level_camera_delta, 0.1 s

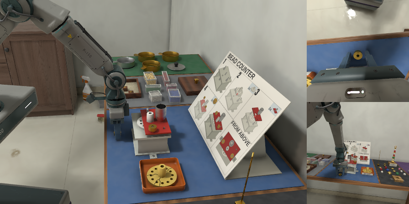R -121 620 871, 0 100 0, -15 0 99, 44. Camera 636, 1 49 87, 100 -2 0

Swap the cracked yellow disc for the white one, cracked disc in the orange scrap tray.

R500500500500500500471
